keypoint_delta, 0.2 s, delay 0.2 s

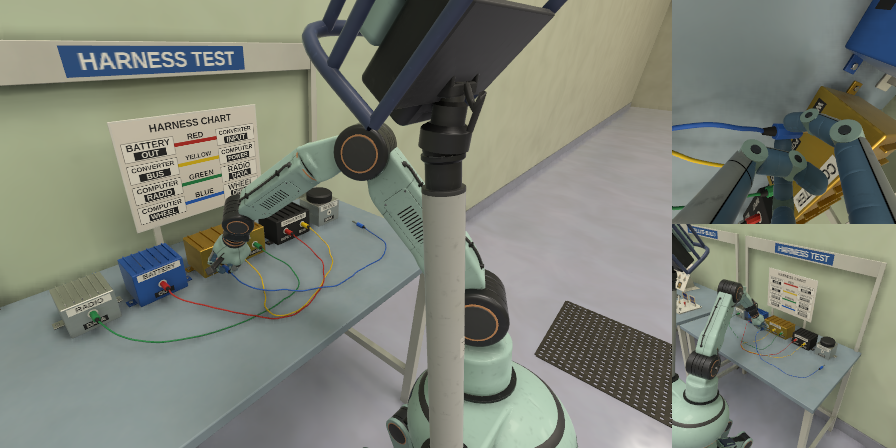R -297 589 837, -31 87 38, -55 -49 68, 20, tips 0 28 101, 15 0 142, -9 4 142. Base. Camera 638, 1 46 89, 100 -2 0

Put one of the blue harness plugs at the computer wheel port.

R487501511492492511508506491t500500501i480501491m521494486
